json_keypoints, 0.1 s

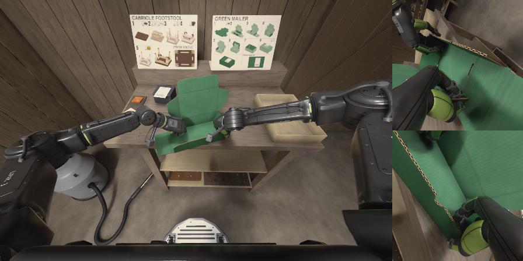R 524 -137 903, 11 -35 -93, 88 47 -8, 31, tips 15 24 124, 23 69 126, 6 70 126, -10 40 67, -22 39 60. L 542 86 881, 42 -1 -91, 4 100 0, 0, tips 14 -34 123, 22 -45 124, 6 -46 122, -10 -44 56, -22 -42 51. Base. Head 0 49. Camera 102 0 1407, 66 0 -75, 0 -100 0
{"right": {"points": [510.8, -94.4, 1014.8, 501.6, -148.8, 905.2, 546.1, -124.9, 901.3], "thumb": [15.0, 23.7, 124.3], "index": [23.3, 69.2, 125.6], "middle": [5.9, 69.6, 125.5], "ring": [-10.3, 39.9, 66.5], "little": [-21.8, 38.6, 59.9]}, "left": {"points": [491.3, 87.9, 989.9, 541.9, 96.2, 880.9, 541.2, 76.2, 880.9], "thumb": [13.9, -33.8, 123.5], "index": [22.3, -44.5, 123.5], "middle": [5.5, -46.5, 122.2], "ring": [-9.9, -43.8, 55.8], "little": [-21.9, -42.1, 50.9]}, "base": [0.0, 0.0, 0.000], "head": [-0.001, 0.851]}

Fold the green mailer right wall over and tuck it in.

{"right": {"points": [510.1, -95.1, 1013.7, 500.8, -149.4, 904.2, 544.9, -125.8, 900.3], "thumb": [14.7, 24.3, 124.5], "index": [23.2, 68.7, 125.1], "middle": [6.9, 68.8, 125.4], "ring": [-10.4, 39.9, 66.5], "little": [-21.5, 38.6, 59.9]}, "left": {"points": [491.3, 87.8, 988.8, 541.8, 96.2, 879.8, 541.1, 76.2, 879.8], "thumb": [20.7, -73.7, 101.8], "index": [17.0, -28.4, 114.2], "middle": [4.6, -33.8, 113.5], "ring": [-10.1, -43.6, 56.5], "little": [-21.2, -41.4, 50.9]}, "base": [0.0, -0.1, 0.000], "head": [0.000, 0.848]}
